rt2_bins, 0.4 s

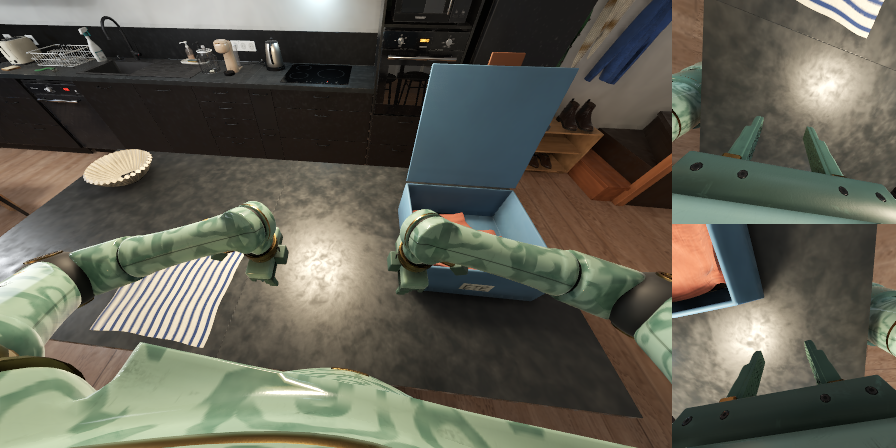R 367 -99 206, 13 1 -99, -99 -10 -13, 56. L 337 209 205, 14 2 -99, 98 11 14, 56. Base. Head 10 50. Camera 90 13 713, 63 11 -77, 17 -99 0

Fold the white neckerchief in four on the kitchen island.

0 128 128 128 128 128 128 126 128 128 128 128 128 128 125 124 204 125 128 128
